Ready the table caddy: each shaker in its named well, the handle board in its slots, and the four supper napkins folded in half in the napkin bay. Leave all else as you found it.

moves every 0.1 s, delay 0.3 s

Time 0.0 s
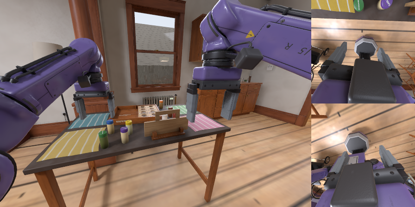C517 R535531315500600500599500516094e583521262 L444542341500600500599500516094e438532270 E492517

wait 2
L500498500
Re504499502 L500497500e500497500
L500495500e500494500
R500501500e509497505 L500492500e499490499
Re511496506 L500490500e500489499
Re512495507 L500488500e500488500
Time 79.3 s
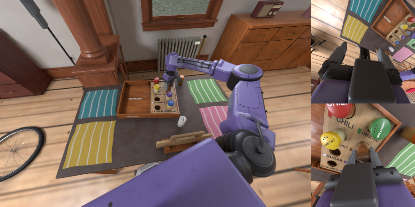C555 R521640383500600500575500566039e584570329 L413528325500600500590500544094e428518256 E475555

R500507500
R499504500
hold
hold
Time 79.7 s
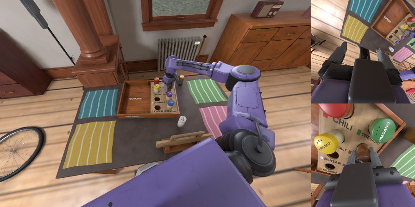C555 R522645383500600500575500566039e583571330 L413528325500600500590500544094e428518256 E475555

R500501500500500501500
hold
hold
hold
R500501500500500500521
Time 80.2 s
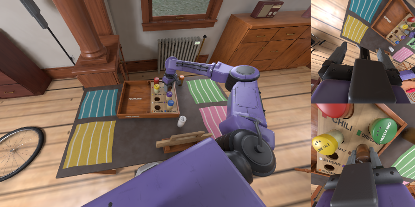C555 R521645384500600500575500566039e583571330 L413528325500600500590500544094e428519256 E475555

hold
hold
hold
hold
hold
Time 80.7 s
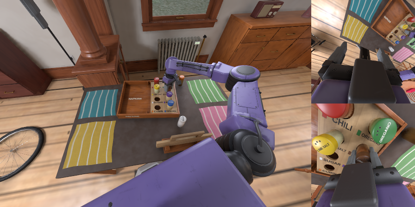C555 R522645384500600500575500566040e583571330 L413528325500600500590500544094e428519256 E475555

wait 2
R499499499
R500494499
R500487500
R500479500e504496499
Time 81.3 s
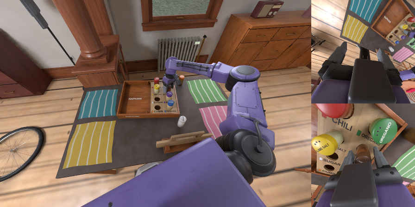C555 R522646384500600500575500566060e583571330 L413528325500600500590500544094e428518256 E475555

R500472500
R500468500
R500466500
R500466500
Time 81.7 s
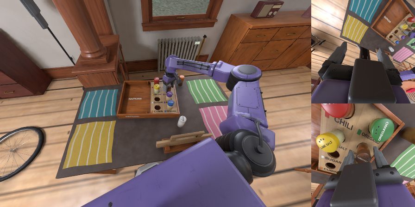C555 R521641383500600500575500566060e584570329 L413528325500600500590500544094e428518256 E475555

R500470500
R500478500
hold
hold
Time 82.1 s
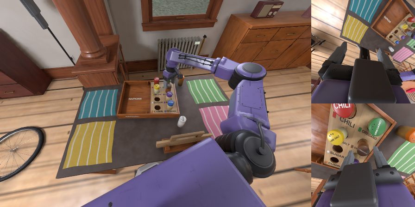C555 R521632384500600500575500566060e585568329 L413528325500600500590500544094e428518255 E475555

hold
hold
R506499505
R513499512
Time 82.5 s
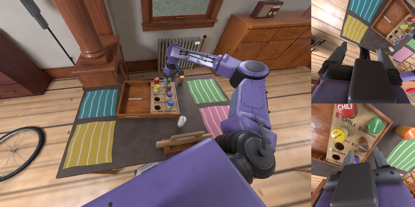C555 R521628384500600500575500566060e585566329 L413528325500600500590500544094e428518255 E475555

R521499520
R528499527e500505501
R534499533e499506501
R539498538e496506503
R544498542e492505504
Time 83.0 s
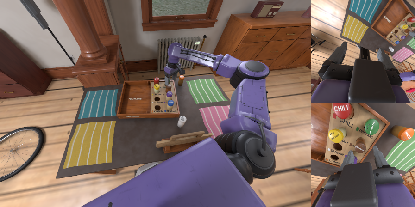C555 R525628387500600500575500566060e585566329 L413528325500600500590500544094e428518256 E475555

R546499544e487505507
R546506543
R541515539
R531527530
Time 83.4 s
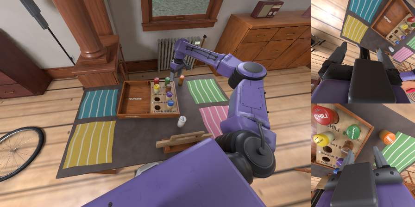C555 R536627399500600500575500566060e583568330 L413528325500600500590500544094e428518256 E475555

R521536520
R511539510
R506539505
R502535501
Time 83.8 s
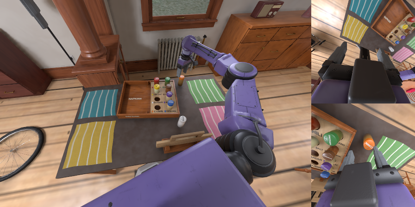C555 R548631410499600499575501566060e577571332 L413528325500600500590500544094e428519256 E475555

R501530500
R500524500
R500519500500501500500
hold
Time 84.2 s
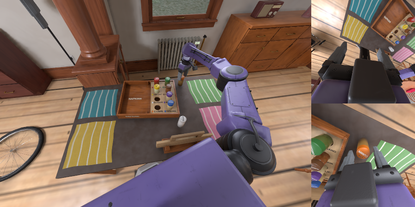C555 R550642412500600500575500566060e575574333 L413528325500600500590500544094e428519256 E475555

hold
hold
hold
R500500500
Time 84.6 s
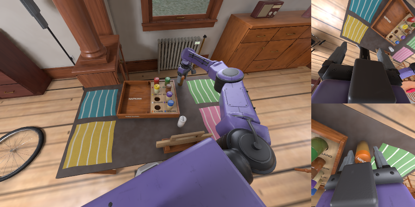C555 R550649412500600500576500565060e574577333 L413528325500600500590500544094e428519256 E475555

hold
R500500500500500500495
hold
R500500500500500500495
hold
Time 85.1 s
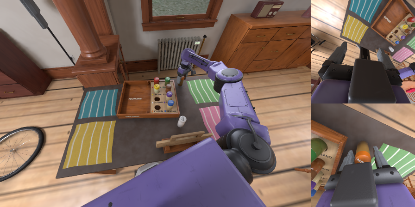C555 R550649412500600500576500565055e574577333 L413528325500600500590500544094e428519256 E475555

R500500500500500500495
hold
R500500500500500500495
hold
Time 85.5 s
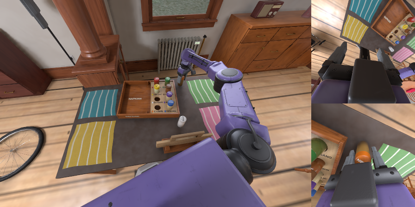C555 R550649412500600500576500565045e574577333 L413528325500600500590500544094e428519256 E475555

R500500500500500500495
hold
hold
hold
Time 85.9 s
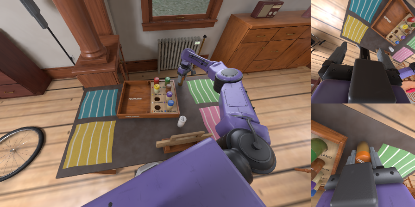C555 R550649412500600500576500565039e574577333 L413528325500600500590500544094e428519256 E475555

R500492500500500500495
R500483499e505496499
R500470500e507491498
R499460499
R499449499
R498441498
R495435493
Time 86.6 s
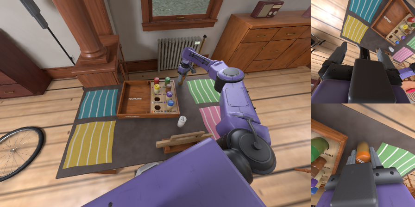C555 R550644412500600500576500565039e575575333 L413528325500600500590500544094e428518256 E475555

R489435486
R478449471e522480489
R468467456e528487487
R459484444e530494485
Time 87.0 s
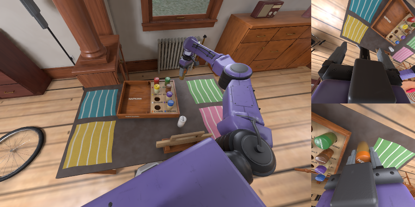C555 R549630411500600500576500565039e577569332 L413528325500600500590500544094e428519256 E475555

R454493438e526495486
R452498435e521495488
R451500434e515497491
R451501434499500500500
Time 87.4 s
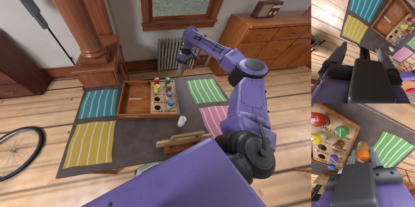C555 R542617401500600501576500565039e584564329 L413528325500600500590500544094e428518256 E475555

R451501434
R451501435
R452501435
R453501436e489493505
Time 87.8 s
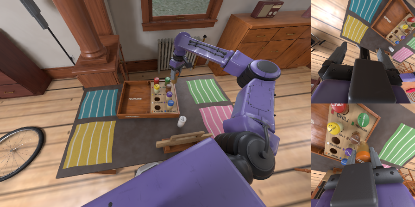C555 R528616382500600501576499565039e590563325 L413528325500600500590500544094e428518255 E475555

R454503438e486494507
R459511444e483498509
R466521453
R476531467
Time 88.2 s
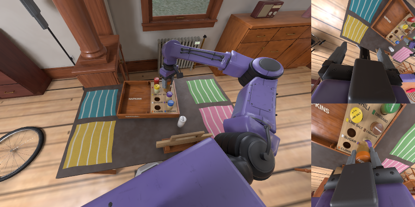C555 R512616361500600501576499565039e588560326 L413528325500600500590500544094e428518256 E475555

R486538481
R494539491500499500500
R498537496
R499531498e498514503
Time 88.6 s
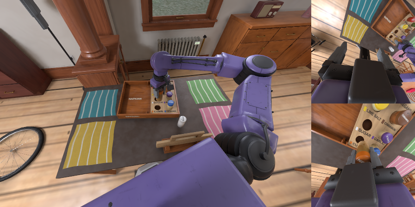C555 R503621348500600500576499565039e584560328 L413528325500600500590500544094e428518256 E475555

R500524499500500500500
R500516500
hold
hold
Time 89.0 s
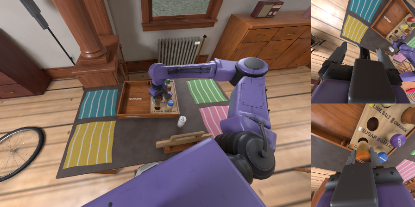C555 R502633346501600500575499566039e582565330 L413528325500600500590500544094e428518255 E475555

hold
hold
R500501500
R500502500
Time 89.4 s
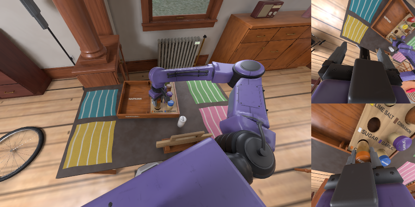C555 R502636346501600500576500565039e582566330 L413528325500600500590500544094e428518255 E475555

R500505500500500501500
R500507500
R500511500
R500513500
R500516500
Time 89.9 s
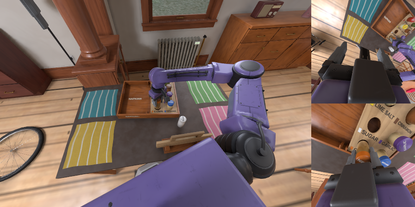C555 R502638346500600500576500565039e582566330 L413528325500600500590500544094e428518255 E475555

R500516500
R500514500
R500511499
R500508500
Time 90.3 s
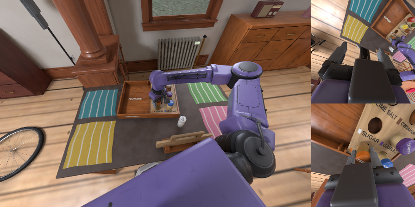C555 R502642346500600500576500565039e582568330 L413528325500600500590500544094e428518255 E475555

R500506500
R500504500
hold
hold
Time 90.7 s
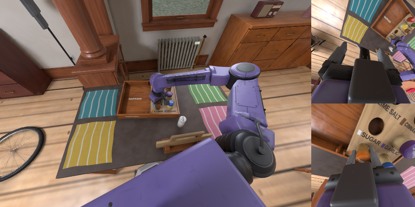C555 R502645346500600500576500565039e582569330 L413528325500600500590500544094e428518255 E475555

hold
hold
R500500499500500500521
hold
hold
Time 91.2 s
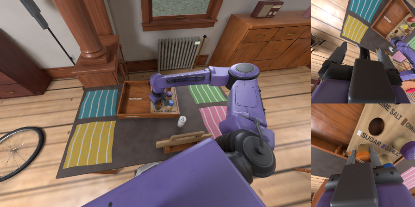C555 R502646346500600500576500565039e581569330 L413528325500600500590500544094e428518255 E475555

R500500500
hold
hold
R500496500
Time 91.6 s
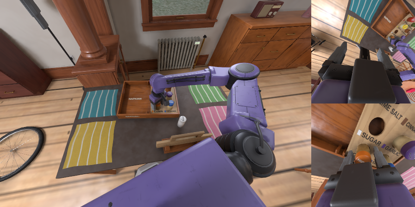C555 R502646346500600500576500565060e582569330 L413528325500600500590500544094e428518255 E475555

R500490500
R500481500e504495498
R500472500e503492498
R500464500e504489497
R500457499e503485497
R500455499e504483496
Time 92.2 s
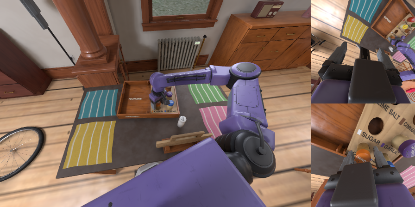C555 R502643346500600500576500565060e582568330 L413528325500600500590500544094e428518255 E475555

R499454499e501483497
R499457500
R500461500
R500470500
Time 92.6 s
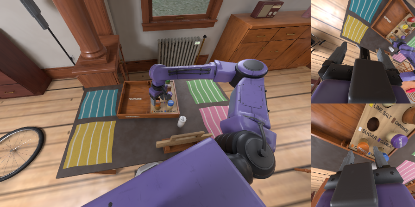C555 R502629346499600500576500565060e584563329 L413528325500600500590500544094e428518255 E475555

hold
R500491500
hold
R500499500
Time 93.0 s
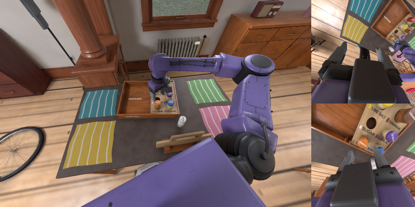C555 R502619346499600500576500565060e584559328 L413528325500600500590500544094e428518255 E475555

hold
hold
B500500496
B500500484
B500500465
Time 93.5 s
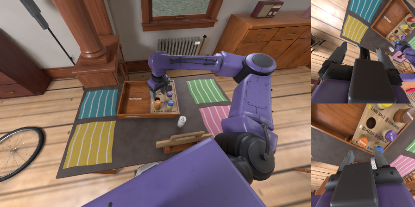C555 R502618346500600500576500565060e584559328 L413528325500600500590500544094e428518255 E475555

R502500500 L502500501 B500500447
B500500435
R504500500500501500500 L504499502 B500500429
R502500500 B500500428
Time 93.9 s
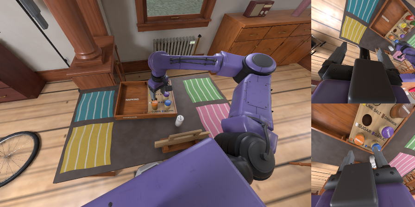C555 R502618346500600500576500565060e582559330 L413528325501600501590499544094e428518254 E475555

B500500432
B500500443
L499500499 B500500459
B500500478
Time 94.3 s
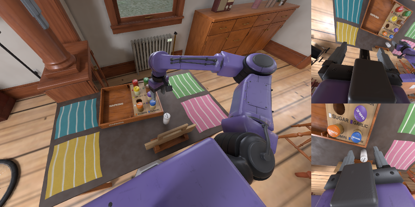C555 R502618346500600500576500565060e584559328 L414528325500600500590500544094e428519256 E475555

R498500499 L498500498
R497499499500499500500 L496500498
L497500498
hold
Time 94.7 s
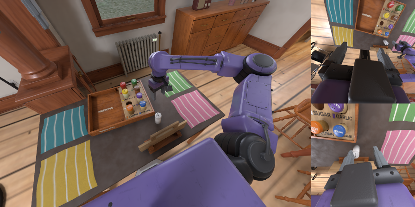C555 R502618346500600500576500565060e583559328 L414528325500600500590500544094e427519256 E475555

R500500500
hold
hold
hold
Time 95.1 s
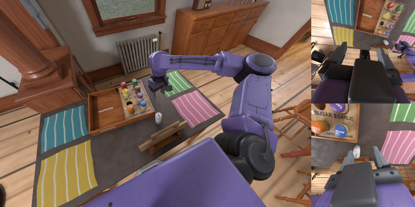C555 R502618346500600500576500565060e584559328 L413528325500600500590500544094e428518255 E475555

R500502492500493500500
R501504484500486500500
R502506476500480500500
R501506472500477500500
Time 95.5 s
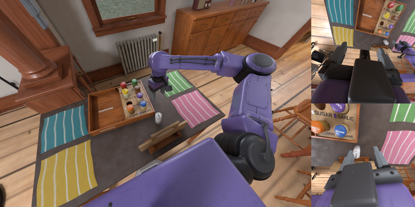C555 R502618346500600500575500566060e584559328 L413528325500600500590500544094e428518255 E475555

R501507471500476500500
R501507471500475500500
R501509473500475500500e502509500
R501512475500475500500
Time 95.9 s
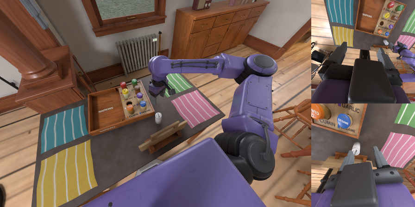C555 R502620338500600500559500581060e585560327 L413528325500600500590500544094e428518255 E475555

R501517477500477500500
R501523478500480500500
R501533481500486499500
R501543486
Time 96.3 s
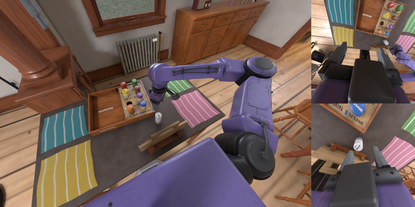C555 R502623330500600500536500593060e586562327 L413528325500600500590500544094e428518255 E475555

R500547491e496521504
R500547496
R500541498
R500535499
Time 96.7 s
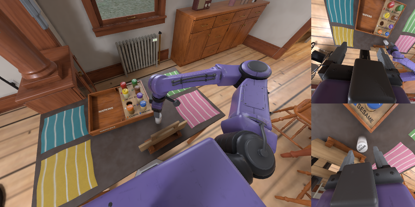C555 R503632326500600500525500597060e586565328 L413528325500600500590500544094e428518255 E475555

R500528499
R500521500500500501500
R500514500
hold
